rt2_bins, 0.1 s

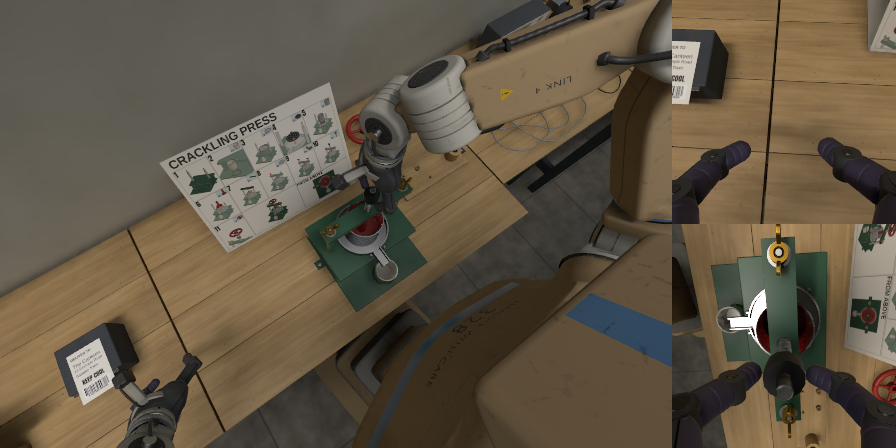R 368 -125 300, 0 -1 -100, 96 -27 0, 34, tips 0 -26 146, 0 25 146. L 393 370 200, 50 -4 -87, -7 -100 0, 52, tips 0 35 146, 0 -34 147. Base. Camera 232 109 855, 24 -24 -94, -69 -73 1

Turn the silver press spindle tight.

0 128 129 128 128 128 124 226 128 128 128 128 128 128 128 128 128 128 128 128 148 128 128 128 128 128 128 128 128 128
